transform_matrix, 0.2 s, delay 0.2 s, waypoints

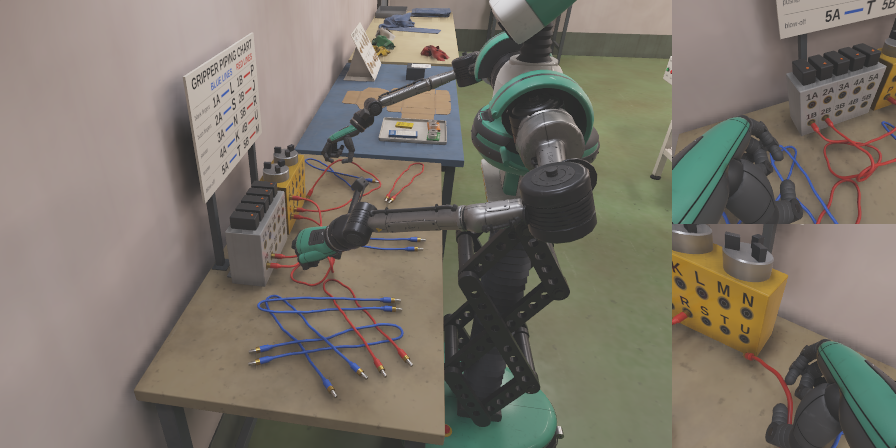R 503 -315 100, 0 35 -94, 100 5 1, 13, tips 18 27 107, 17 67 108, 6 43 74, -10 40 66, -22 39 60. L 433 322 180, -1 -50 -87, -100 3 -1, 13, tips 18 -27 106, 17 -67 108, 6 -43 74, -10 -40 66, -22 -39 59. Base. Camera 241 1202 818, 15 -84 -53, -99 -17 0
right matrix: -0.049 0.999 -0.004 0.503 0.936 0.047 0.350 -0.315 0.349 0.014 -0.937 0.100; gripper: 0.013; thumb: 0.018 0.027 0.107; index: 0.017 0.067 0.108; middle: 0.006 0.043 0.074; ring: -0.010 0.040 0.066; little: -0.022 0.039 0.060
left matrix: -0.029 -1.000 -0.009 0.433 -0.868 0.030 -0.495 0.322 0.495 -0.006 -0.869 0.180; gripper: 0.013; thumb: 0.018 -0.027 0.106; index: 0.017 -0.067 0.108; middle: 0.006 -0.043 0.074; ring: -0.010 -0.040 0.066; little: -0.022 -0.039 0.059
base: 0.000 0.000 0.000

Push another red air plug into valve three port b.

right matrix: -0.050 0.999 -0.005 0.503 0.935 0.048 0.350 -0.316 0.350 0.013 -0.937 0.099; thumb: 0.017 0.027 0.107; ring: -0.010 0.040 0.065; little: -0.021 0.039 0.059
left matrix: -0.029 -1.000 -0.009 0.433 -0.868 0.030 -0.495 0.322 0.495 -0.007 -0.869 0.180; middle: 0.006 -0.044 0.073
